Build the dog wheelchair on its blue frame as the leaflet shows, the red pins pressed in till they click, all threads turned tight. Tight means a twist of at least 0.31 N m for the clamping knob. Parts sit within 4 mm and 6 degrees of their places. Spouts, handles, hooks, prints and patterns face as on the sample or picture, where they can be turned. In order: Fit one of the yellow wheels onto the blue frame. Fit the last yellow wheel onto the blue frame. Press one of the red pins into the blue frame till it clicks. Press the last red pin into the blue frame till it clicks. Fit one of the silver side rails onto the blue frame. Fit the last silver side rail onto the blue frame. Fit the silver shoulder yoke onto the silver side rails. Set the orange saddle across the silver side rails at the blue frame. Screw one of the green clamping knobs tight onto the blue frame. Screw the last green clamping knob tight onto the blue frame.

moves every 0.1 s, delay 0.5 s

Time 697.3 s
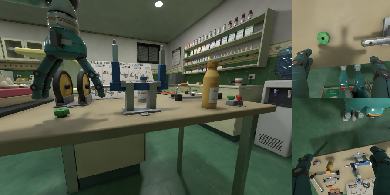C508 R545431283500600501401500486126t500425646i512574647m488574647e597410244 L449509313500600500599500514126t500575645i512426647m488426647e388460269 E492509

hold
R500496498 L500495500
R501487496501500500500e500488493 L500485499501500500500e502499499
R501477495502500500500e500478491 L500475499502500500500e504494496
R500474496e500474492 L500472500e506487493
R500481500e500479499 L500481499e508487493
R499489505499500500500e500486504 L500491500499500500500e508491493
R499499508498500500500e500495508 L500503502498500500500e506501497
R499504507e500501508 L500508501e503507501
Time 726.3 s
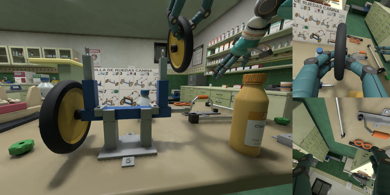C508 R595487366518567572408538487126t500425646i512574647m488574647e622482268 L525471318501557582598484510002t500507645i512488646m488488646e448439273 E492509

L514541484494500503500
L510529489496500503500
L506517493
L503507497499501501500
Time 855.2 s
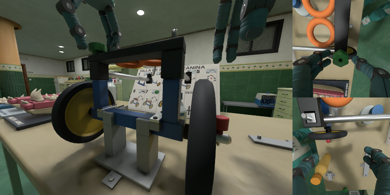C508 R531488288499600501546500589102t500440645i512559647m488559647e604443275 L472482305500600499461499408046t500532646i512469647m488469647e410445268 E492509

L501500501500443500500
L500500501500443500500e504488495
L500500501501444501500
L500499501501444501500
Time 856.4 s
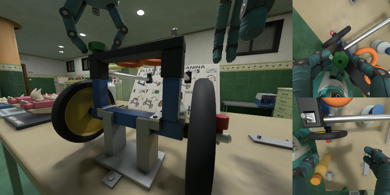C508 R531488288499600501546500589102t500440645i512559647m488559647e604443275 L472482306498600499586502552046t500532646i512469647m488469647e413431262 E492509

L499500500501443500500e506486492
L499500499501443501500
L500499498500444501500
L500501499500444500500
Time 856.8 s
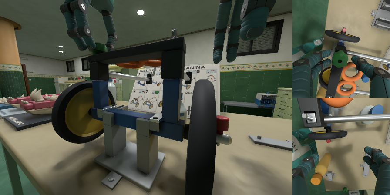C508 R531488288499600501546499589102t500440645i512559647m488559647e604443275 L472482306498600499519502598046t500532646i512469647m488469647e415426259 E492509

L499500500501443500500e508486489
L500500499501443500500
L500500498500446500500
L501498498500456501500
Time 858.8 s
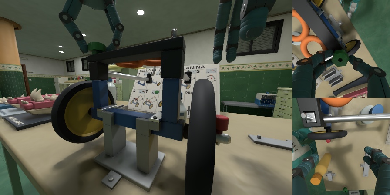C508 R531488288499600501546500589102t500440645i512559647m488559647e604443275 L471483305501600497409499459031t500523646i512474647m488477647e424413250 E492509

L500500501500557499500
L500500501500557499500t500487495i500512497m500513496
L499500501499556500500t500485494i500513496m500514495
L499500502499556500500i500514496m500515495
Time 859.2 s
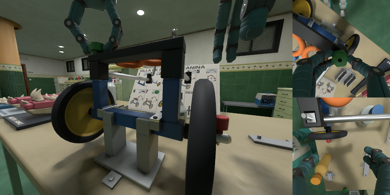C508 R531488288499600501546500589102t500440645i512559647m488559647e604443275 L471483305499600497400499501028t500521645i512476647m488478647e422415252 E492509

L500500502500557500500t500485494e495510506
L499500501500557500500
L499500501500557500500
L499500501500556500500
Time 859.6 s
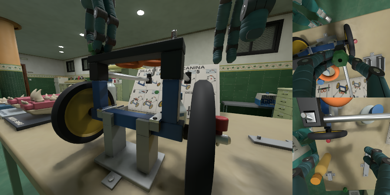C508 R531489288499600501546500589102t500440645i512559647m488559647e604443275 L472483306498600498434501575027t500521645i512476647m488478647e418421256 E492509

L499500501500556500500e493510504
L499500501500557499500
L498500501500557499500
L498500501500557500500e495511505
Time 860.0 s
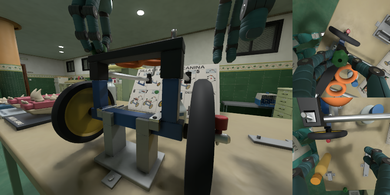C508 R531488288499600501546500589102t500440645i512559647m488559647e604443275 L472483306497600499512502599026t500521645i512477647m488478647e416425259 E492509

L499500501500556500500
L499500501500556500500
L498500501500557499500e495510504
L498500501499557500500
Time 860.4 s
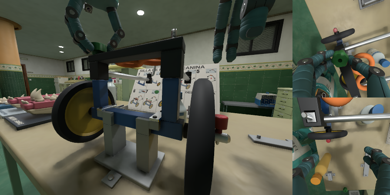C508 R531488288499600501546500589102t500440645i512559647m488559647e604443275 L472483305498600500582501557026t500521645i512477647m488478647e413430262 E492509

L499500501500557500500
L499500501500557500500t500483494i500511496m500512496
L499500501499557500500e499509504
L499500501499557500500
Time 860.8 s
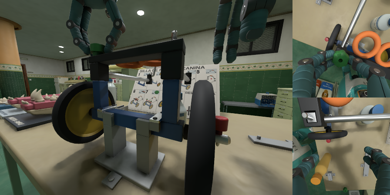C508 R531489288499600501546500589102t500440645i512559647m488559647e604443275 L472483305499600501597501478026t500522645i512478647m488479646e411436264 E492509

L498500501500557499500
L498500501500557499500
L498500501500555500500
L499500501500545500500
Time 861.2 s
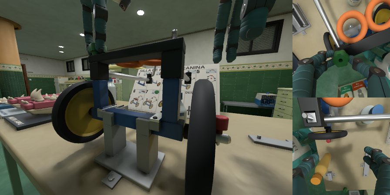C508 R531488288499600501546500589102t500440645i512559647m488559647e604443275 L472483305501600500548500412026t500522645i512478647m488480646e409440266 E492509

L499500501500532500500e502502502
L499500501500518500500
hold
hold
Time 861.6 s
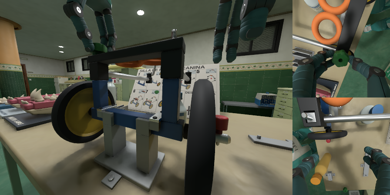C508 R531488288499600501546500589102t500440645i512559647m488559647e604443275 L472483305502600499467499406026t500522645i512478647m488479647e409445268 E492509

L499500500
Lt500488496i500509497m500510497
Lt500496499i500503499m500504499
L500500501t500501500i500499500m500499500
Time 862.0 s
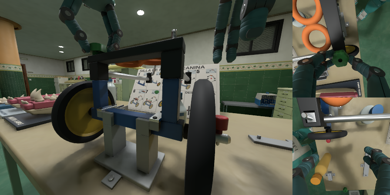C508 R531488288499600501546500589102t500440645i512559647m488559647e604443275 L471483305501600498432499427026t500522645i512477647m488479647e409447269 E492509

Lt500502500i500498500m500498500
L500501500500498500500t500503500i500497500m500497500
L500501500500488500500t500504500i500496500m500496500
L501501500500475500500t500509500i500492500m500492500
L501500500500461501500t500507500i500492500m500494500
L501499500500450501500i500497500
L501499500501444500500e499487494
L501500500501443500500
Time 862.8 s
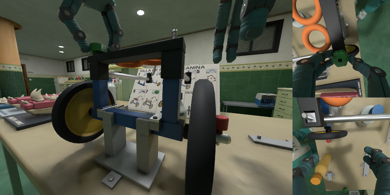C508 R531488288499600501546500589102t500440645i512559647m488559647e604443275 L471483305501600498432499427031t500524645i512475647m488477647e409447269 E492509

L501500500501443500500
L501500501501444500500
L501500501500444500500e503488495
L500500501500443500500
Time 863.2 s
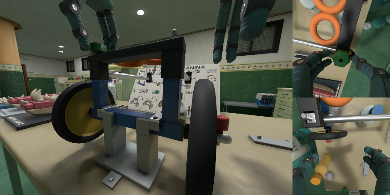C508 R531488288499600501546500589102t500440645i512559647m488559647e604443275 L472483305501600498480499402046t500532645i512467647m488470647e409445268 E492509

L500499501501443500500
L500500501501443500500e504488495
L500500501500443500500
L499500500500443500500
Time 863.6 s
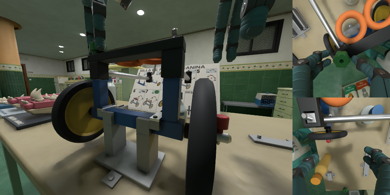C508 R531488288499600501546500589102t500440645i512559647m488559647e604442275 L472483305501600501559500420046t500532645i512468647m488469647e409440266 E492509

L499500500500444501500e506488495
L499499500500444501500
L500499500501443500500
L500501500501443500500e504488493
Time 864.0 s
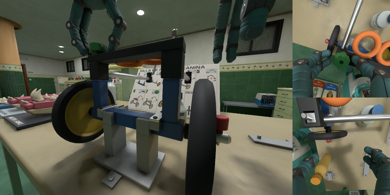C508 R531488288499600501546500589102t500440645i512559647m488559647e604443275 L472483306499600501600501491046t500532645i512468647m488469647e411435263 E492509

L499500500500444501500
L499500500500444501500
L499500500501443500500
L500500499501445500500e506487493
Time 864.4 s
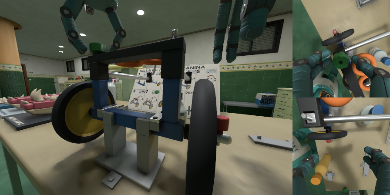C508 R531488288499600501546500589102t500440645i512559647m488559647e604443275 L472483306498600500573502568046t500532645i512468647m488469647e413430261 E492509

L499500499500455500500
L500499500500468501500
L500502500500482501500
hold
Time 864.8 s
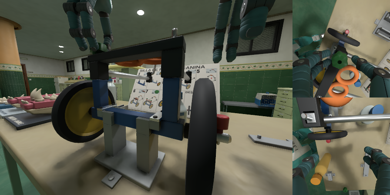C508 R531488288499600501546500589102t500440645i512559647m488559647e604442275 L471483306497600498498502600046t500532645i512468647m488469647e415425259 E492509

hold
hold
L500499500500504498500t500496500i500505500m500505500
L500499500500508496500t500495500m500506500
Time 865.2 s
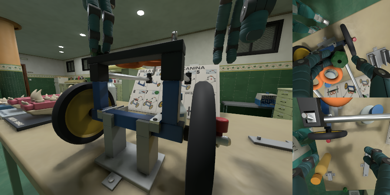C508 R531489288499600501546500589102t500440645i512559647m488559647e604443275 L471484306498600497437501577046t500532645i512468647m488469647e417422257 E492509

L500499500500509497500t500495500i500505500
L500500500500509499500t500495500i500506500m500506500
L500500500500508500500t500495500i500505500m500501499
L500500500500510500500t500495500i500506500
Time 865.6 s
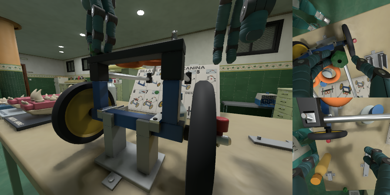C508 R531489288499600501546500589102t500440645i512559647m488559647e604443275 L471484305498600498432500574046t500532645i512468647m488469647e418422256 E492509

L499500501500516500500t500495500i500500499
L499500501500525500500t500495500i500500499
L500500501500538500500t500495498i500507498m500504499e499506505
L502500500500549500500t500484493i500516495m500514496
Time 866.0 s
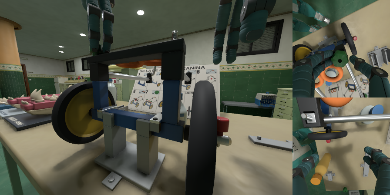C508 R531489288499600501546500589102t500440645i512559647m488559647e604443275 L472483305501600498442502581036t500527645i512474647m488474647e416423256 E492509

L503500500500554500500t500474487i500523492m500522493
L503499499499555499500t500471484i500523491m500525491
L502499499499555499500t500476489i500517494m500520494
L501499499500555500500t500480491i500513496m500516495e500508506
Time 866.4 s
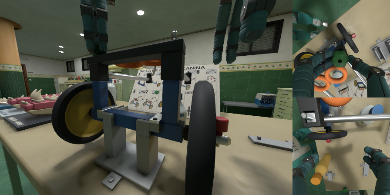C508 R531489288499600501546500589102t500440645i512559647m488559647e604443275 L471483306501600498464502593030t500521646i512475647m488474646e415425257 E492509

L501499498500556500500t500478490i500516495m500519494
L501499498500556500500t500475487i500519493m500522492
L500499499499555500500t500472485i500521491m500524491
L500499499499554500500e498508504
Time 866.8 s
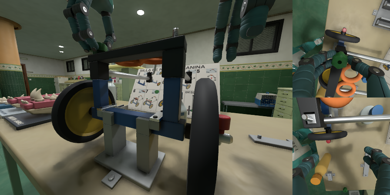C508 R531488288499600501546500589102t500440645i512559647m488559647e604442275 L472483306499600497538503593023t500519644i512481645m488477646e414429261 E492509

L500499498499545499500
L499499498500533500500
L498499499500518500500
hold
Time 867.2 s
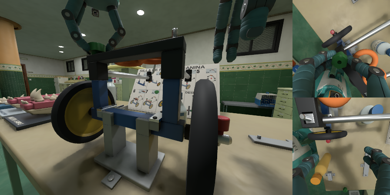C508 R531488288499600501546500589102t500440645i512559647m488559647e604443275 L472483305498600498593503536023t500519644i512481646m488477646e413433263 E492509

hold
L498499500500507500500
L498499499500513500500
L498499499500516500500
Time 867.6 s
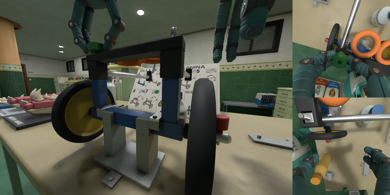C508 R531488288499600501546500589102t500440645i512559647m488559647e604442275 L473483305497600499596502473023t500519644i512481646m488477646e412436265 E492509

L498499500500515500500
L498499500500510500500
hold
hold
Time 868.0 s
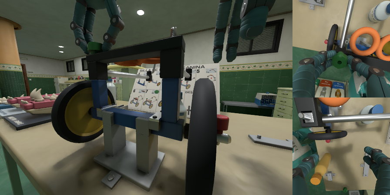C508 R531488288499600501546500589102t500440645i512559647m488559647e604442275 L473483305498600499594502466023t500519644i512481646m488477646e412437265 E492509

R499492500 Lt500479490i500516494m500518494
R499483500e497491497 Lt500492497i500506498m500506498
R499479500 Lt500501500i500499500m500499500
R499481499 Lt500502500i500498500m500498500
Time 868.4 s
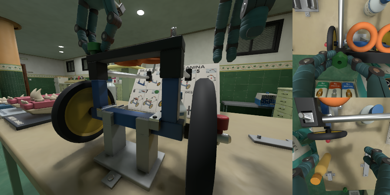C508 R531488288499600501546500589102t500440645i512559647m488559647e604442275 L473483305498600499587502450023t500519644i512481646m488477646e411438265 E492509

R500488499 Lt500502500i500496500m500496500
L499499499t500503500i500495500m500496500
L499497499t500509500i500491500m500492500
L500493500t500510500i500492500m500495500
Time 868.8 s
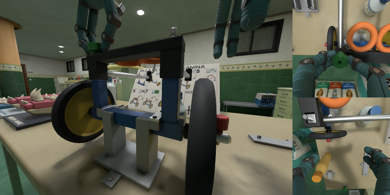C508 R531485288499600501546500589102t500440645i512559647m488559647e604441275 L473483305498600499587502450024t500520644i512481646m488477646e411438265 E492509

L501486500i500494500m500497500
L502480500t500503501i500497501
L501474500503500499500t500500501i500498501
L501470500506500497500
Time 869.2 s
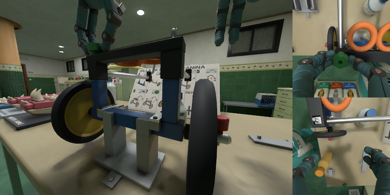C508 R531480288499600501546500589102t500440645i512559647m488559647e603439274 L472483305498600500586502449030t500524645i512479646m488474646e411438265 E492509

L500468499511500495500t500499500
L499472498513501494500e486486483
R500500500 L499483498509501496500e489490487
L500494499504500499500e496496495
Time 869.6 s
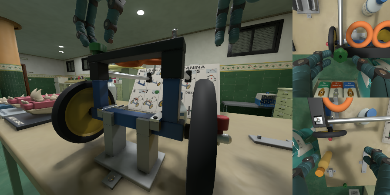C508 R531480288499600501546500589102t500440645i512559647m488559647e603439274 L473477305498600500586502448047t500533645i512470646m488469646e413436265 E492509

hold
hold
hold
hold
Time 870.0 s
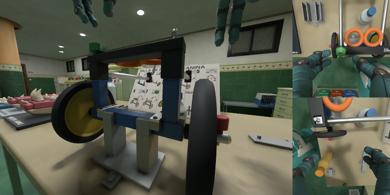C508 R531480288499600501546500589102t500440645i512559647m488559647e603439274 L473465305504599514585504448046t500532646i512469647m488469646e410430260 E492509

hold
R499500500
L499501500
hold
